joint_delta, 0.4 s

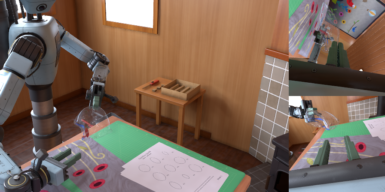R joints -33 33 57 78 -47 102 -94, 190 -526 70, 64 76 -3, 76 -64 0, 34. L joints 53 1 -92 95 -29 -3 4, 267 -293 130, -3 -100 1, 22 0 98, 2. Torso joints 309. Camera 311 -1371 661, 13 90 -42, 99 -13 1

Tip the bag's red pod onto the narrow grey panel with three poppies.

L506496514507675508657498
